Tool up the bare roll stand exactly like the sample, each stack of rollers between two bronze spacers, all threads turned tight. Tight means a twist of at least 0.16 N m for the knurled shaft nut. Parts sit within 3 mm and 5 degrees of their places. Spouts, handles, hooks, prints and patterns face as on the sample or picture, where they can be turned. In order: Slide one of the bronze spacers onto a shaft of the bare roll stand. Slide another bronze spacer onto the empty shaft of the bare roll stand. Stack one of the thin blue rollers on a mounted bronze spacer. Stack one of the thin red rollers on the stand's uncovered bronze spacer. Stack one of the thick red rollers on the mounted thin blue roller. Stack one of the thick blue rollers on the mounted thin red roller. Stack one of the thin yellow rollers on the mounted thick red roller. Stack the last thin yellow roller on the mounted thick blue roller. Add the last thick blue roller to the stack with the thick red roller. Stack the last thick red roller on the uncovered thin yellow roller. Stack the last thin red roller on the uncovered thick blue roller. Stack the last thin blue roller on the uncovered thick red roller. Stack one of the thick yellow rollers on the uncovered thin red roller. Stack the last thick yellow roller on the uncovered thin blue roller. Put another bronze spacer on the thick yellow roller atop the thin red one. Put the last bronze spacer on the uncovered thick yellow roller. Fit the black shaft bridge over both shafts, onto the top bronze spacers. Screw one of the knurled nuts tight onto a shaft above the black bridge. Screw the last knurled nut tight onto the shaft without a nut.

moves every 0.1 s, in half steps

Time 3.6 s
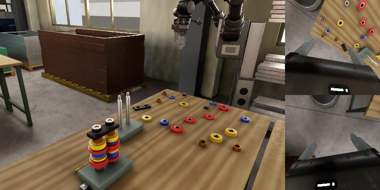C522 R569547679500600500469500405110e621451712 L555543555500600500469500405110e618459531

B510499415
B509499418
B509499421
B509499423
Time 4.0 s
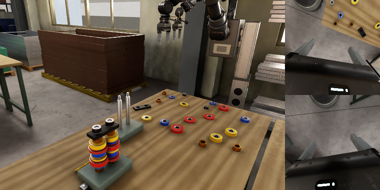C522 R575547706500600500447500415110e634451727 L532543589500600500447500415110e587459552

B509499425
B508499431
R500500500 B508499435
B507499440
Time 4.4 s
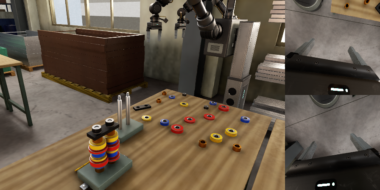C522 R585547728500600500431500427110e647451736 L519543622500600500431500427110e564459575

B506499446
B505499453
L503500497 B504499459
B504499466
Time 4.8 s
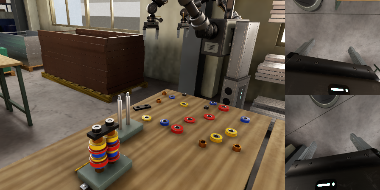C522 R594547741500600500422500437110e657451741 L515543645500600500422500437110e552459593

R498500496 B503499473
L499500498 B502499480
B501499487
R501498497 L500498496
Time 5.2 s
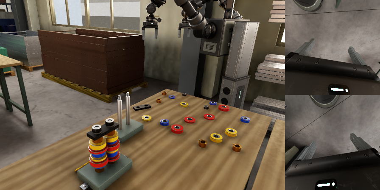C522 R598547745500600500419500441110e661451742 L513543654500600500419500441110e548459602

B502499501
B505499505
B509499510
L499502503 B513500515
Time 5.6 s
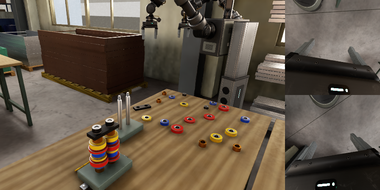C522 R595547746500600500420500440110e660451744 L512543653500600500420500440110e547459602

B517500520
B520500524
L499500498 B524500528
R499500498 B528500533
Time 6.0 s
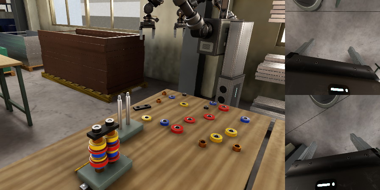C522 R585547749500600500423500436110e651451750 L507543651500600500423500436110e545459602

B532501538
B535501542
B538502545
B541502548
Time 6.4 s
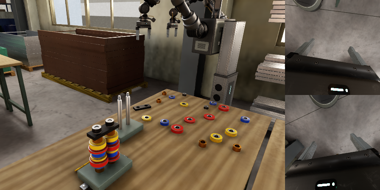C522 R566547751500600500431500428110e633451758 L500543645500600500431500428110e543459601

B545503551
B548503553
B551504555
L498502500 B553504556
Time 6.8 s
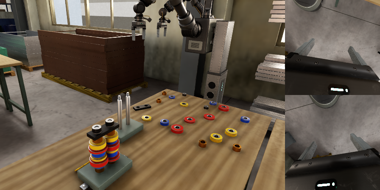C522 R540547750500600500442500418110e606451767 L491543636500600500442500418110e540459598

R498500498 B556504558
B560504560
B561505561
L500500498 B565505564
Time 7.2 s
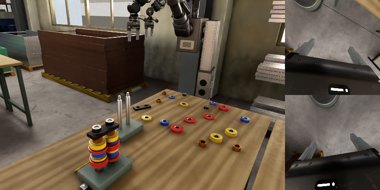C522 R509547744500600500458500409110e571451772 L482543622500600500458500409110e537459594

B565505563
L500500498 B568505565
B569505567
B572505569
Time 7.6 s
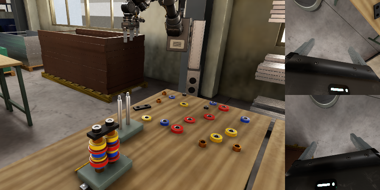C522 R476547731500600500477500403110e532451771 L474543606500600500477500403110e534459590

B572506570
B574506573
B575506573
B576506573
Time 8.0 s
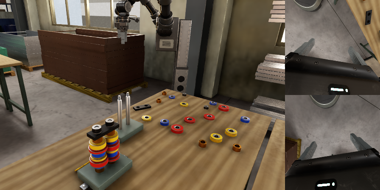C522 R444547710500600500499500400110e489451761 L469543587500600500499500400110e531459585

B577506574
B578506575
B579506577
B578506577
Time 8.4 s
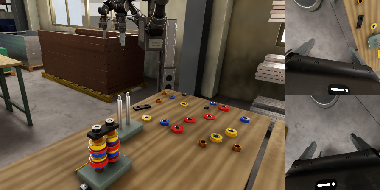C522 R416547680500600500522500402110e448451741 L468543567500600500522500402110e529459579

B577506576
B577506576
B577506575
B577506574
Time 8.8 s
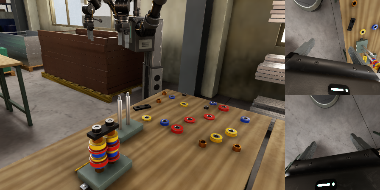C522 R396547645500600500544500410110e413451712 L472543547500600500544500410110e529459573

B576506573
B575506572
B575506572
B573505569
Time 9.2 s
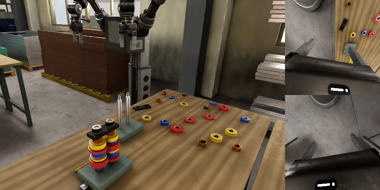C522 R384547607500600500563500423110e386451676 L481543529500600500563500423110e531459567

B572505567
B570505566
B569505565
B566504561
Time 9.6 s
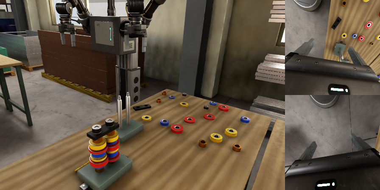C522 R381547570500600500578500438110e369451638 L492543514500600500578500437110e533459562

B565504559
B562503558
B560503556
B558503554
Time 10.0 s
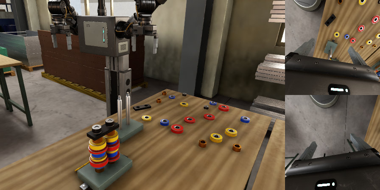C522 R385547538500600500588500453110e360451602 L504543503500600500588500453110e536459557

B555503552
B551502548
B550502546
B546502543
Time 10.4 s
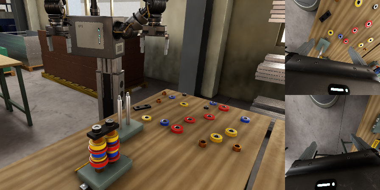C522 R392547512500600500594500467110e358451570 L516543496500600500594500467110e539459554

B543501541
B540501537
B537501535
R498500502 L498500500 B533501532
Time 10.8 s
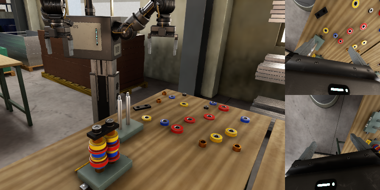C522 R401547494500600500598500478110e360451546 L525543492500600500598500478110e541459552

B530501528
B527500524
R499498502 B523500520
B519500518
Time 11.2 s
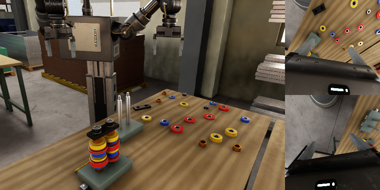C522 R407547482500600500599500485110e363451531 L531543489500600500599500485110e543459550

R498498501 L498498501 B515500516
B512500513
B508500510
R499500502 B504500506
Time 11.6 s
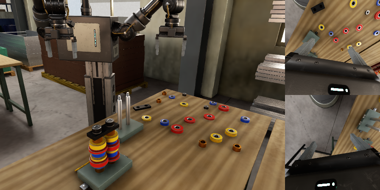C522 R409547477500600500599500488110e364451524 L534543488500600500599500488110e543459549

hold
hold
hold
hold
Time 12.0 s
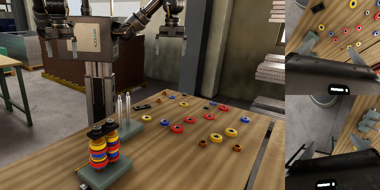C522 R409547478500600500599500488110e364451523 L534543488500600500599500488110e544459549

hold
hold
hold
hold
B501500502
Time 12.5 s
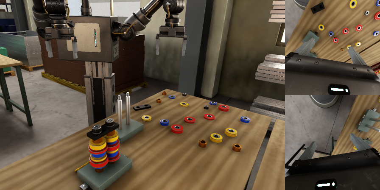C522 R410547478500600500599500488110e365451523 L534543488500600500599500488110e544459550

B505500509
B510500520
B516500532
R503502497 L503502499 B521501541
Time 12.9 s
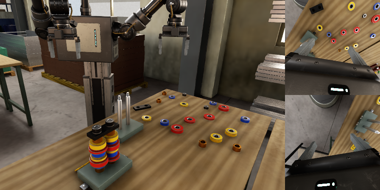C522 R415547474500600500600500494110e368451517 L539543492500600500600500494110e545459553

B526501550
B530501557
L502500501 B534502564
R501500498 B536502572
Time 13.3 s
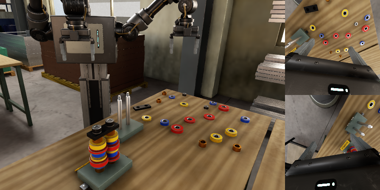C522 R435547464500600500599500511110e381451498 L554543502500600500599500511110e550459564

R503500499 B538503576
B540503579
B541503580
L501500501 B540503579
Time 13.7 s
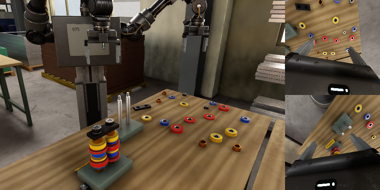C522 R464547455500600500594500533110e404451476 L571543519500600500594500533110e552459579

B540503581
B538503577
B536503572
B534502566
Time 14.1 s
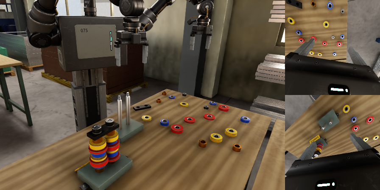C522 R494547454500600500584500554110e430451460 L583543541500600500584500554110e551459595

B530502558
B525502550
L497498499 B521501542
R496498502 L496498500 B516501530
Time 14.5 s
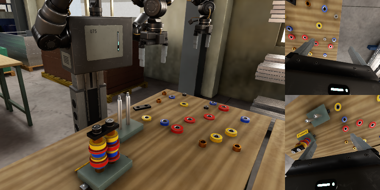C522 R514547456500600500575500566110e450451453 L589543556500600500575500566110e549459604

B510501520
L497498497 B504501511
R495498498 L497498497
hold
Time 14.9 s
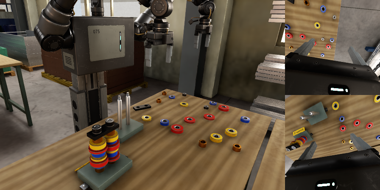C522 R518547457500600500573500569110e454451452 L590543559500600500573500569110e549459606

hold
hold
hold
hold
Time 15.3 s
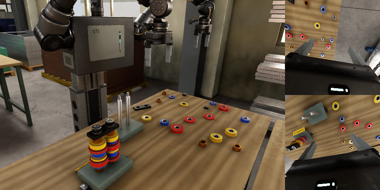C522 R518547457500600500573500569110e454451452 L589543559500600500573500569110e548459606

hold
hold
B500500500
L501500502500502500500
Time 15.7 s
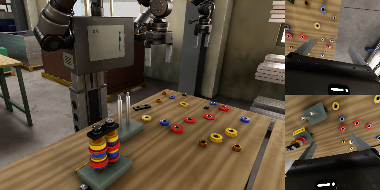C522 R518547457500600500572500569110e454451452 L589543560500600500573500569110e548459606

L504502505497506499500
L506504511497512497500
L510504515493518494500
L512508521493524492500
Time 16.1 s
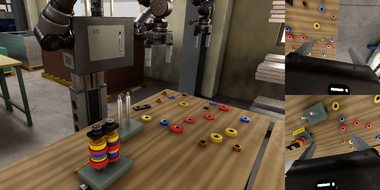C522 R518547457500600500572500569110e454451452 L590544561502600498577500563110e548460609

L515510522492528490500
L516516526492534490500
L518518525491540486500e495542553
L520524524490546485500e497552559
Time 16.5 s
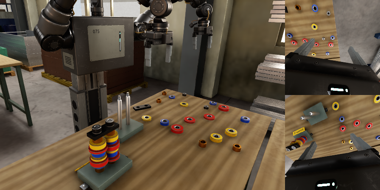C522 R518547457500600500572500569110e454451452 L594546566507599491589498545110e546466618

L521528522491550482500e497558559
L522532517492556479500e497560555
L521536509493560477500e500568551
L520540501494566474500e505574547
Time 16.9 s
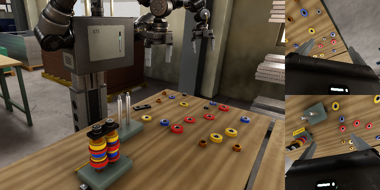C522 R518547457500600500572500569110e454451452 L598553569515597480599487510110e546478629

L521542492496568472500e508580544
L521544481497572469500e514582536
L523544470499576464500e518584525
L521540460502578461500e523584515
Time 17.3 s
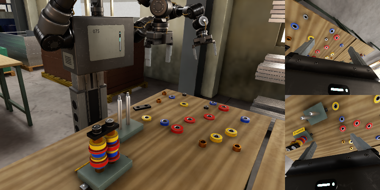C522 R518547457500600500572500569110e454451452 L602561566522592469588467465110e548494636

L521536447505578457500e527580505
L519530437507578457500e533578496
L518524429508578454500e536572486
L516516423511578451500e539570479
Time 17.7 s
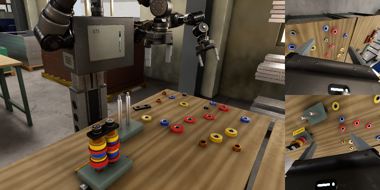C522 R518547457500600500572500569110e454451452 L606567555529586459546450427110e554509636

L514508420512574448500e539558472
L514500418514572447500e539546468
L509494417515568449500e540536464
L507488418517564449500e538532460
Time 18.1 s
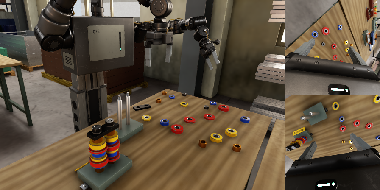C522 R518547457500600500572500569110e454451452 L609568539535580451488451413110e562519630

L507484422517560449500e536526459
L505480430516554451500e532520460
Re502500499 L503476435515548456500e529510463
L501476440514542458500e527504464
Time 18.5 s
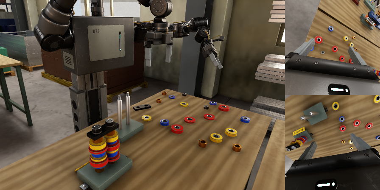C522 R518547457500600500572500569110e454451452 L610565525540573445444472422110e569523622

L501474446514538463500e526502467
L498478456513532467500e521500471
L500482466511524472500e514496475
L499486475507518480500
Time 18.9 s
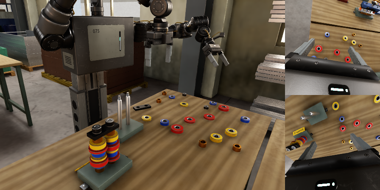C522 R518547457500600500572500569110e455451451 L610560516544569442424494435110e573523616

L500490483505512485500
L499494492
hold
hold
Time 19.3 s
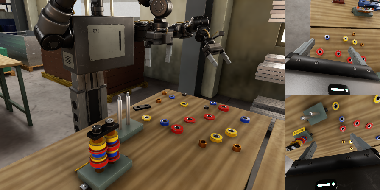C522 R518547457500600500572500569110e455451451 L610559514545567441421500439110e574523614

hold
R490504485503508503500 L489508511500506500500
R479512467509516507500 L476518522500512500500
R463522441518530514500 L453534539500520500500
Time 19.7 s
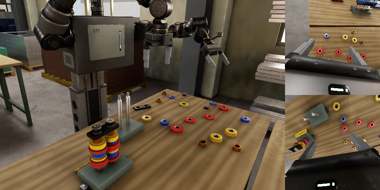C522 R516548453497600504577500564110e454452448 L607561517542567439418500443110e572523618

R451528422526542518468 L434544551500526500460e437492582
R443530406531550518500 L423552562500532500460e424488593
R442532404532550518500 L420554565500534500460e416484590
R442530404535550514500 L419554567498536501460e415480580
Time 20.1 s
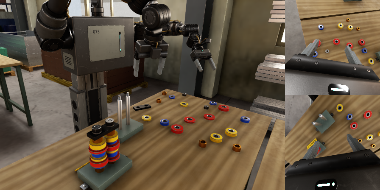C522 R505554436490596526593500536083e448460428 L593571528529567432408501461079e558521634

R445532407536550510500 L418556570499536503464
R448530404535552508500e423576377 L418556572499536503500
R450530403536552505500e419582388 L418556570500536500500
R450530403537550503500 L419556569500534500500
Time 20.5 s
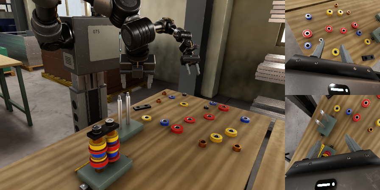C522 R496560417499586551600500502078e434473404 L577582542512567427401500484050e543517645

R453528405536550499500 L421556567500534500500
R456528408535548495500 L421558569500534500500
R460524412531546492500 L422558570500536500500e460492519
R468520427525538493500 L422560570500534500500e469492514
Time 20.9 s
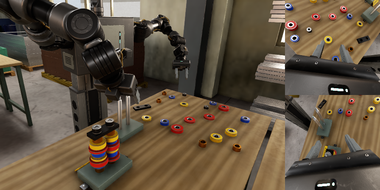C522 R487565400521572566596500471078e416489390 L562593555495567426400500507050e534513650

R477514447519528493500 L422562570501534502500e480492510
R489506472511514496500 L424566570501532502500
R496502491 L428570568500532500500
L434574562500530500500
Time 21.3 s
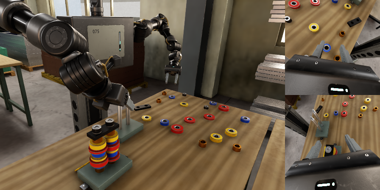C522 R485567394529567569592500462078e409496386 L547606568480566428404500527050e531512651

L440574555500528500500
L459564537500520500500
L476548522503510501500
L490528508
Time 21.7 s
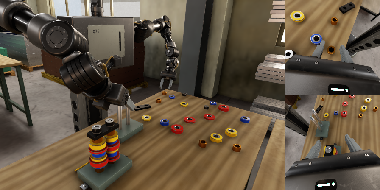C522 R485567395528567569592500462078e409496386 L540618575471566431408500538050e537515649

Le502510499
hold
hold
hold
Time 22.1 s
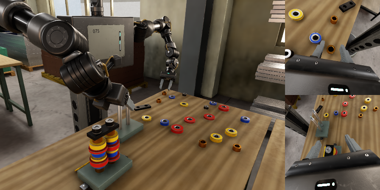C522 R485567395528567569593500462078e409495386 L540618575471567431408500538050e537516649

L502508499499500498500
L502520499
L500528500
L500530500
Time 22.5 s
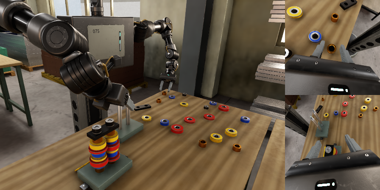C522 R485567395528567569593500462078e409495386 L540622575472567431408500538050e540518648

L500526500e533510479
L500522500
L498512501
L500504500502500499500
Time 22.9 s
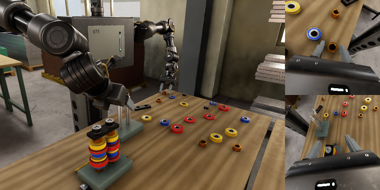C522 R485567395528567569593500462078e409496386 L540626575472567431408500538050e544519645

hold
L500500500500500500460
L500500500500500500460
L500500500500500500460
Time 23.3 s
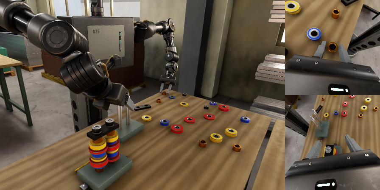C522 R485567395528567569593500462078e409496386 L540626575472567431408500538036e544519645

L500500500500500500460
L500500500500500500469
hold
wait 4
L499484496500502500500
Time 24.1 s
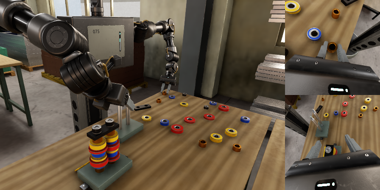C522 R485567395528567569593500462078e409496386 L540626575472567431408500538031e545519645

L496464489500504500500
L492440467500512500500
L487426443500522500500
L485422420500530500500
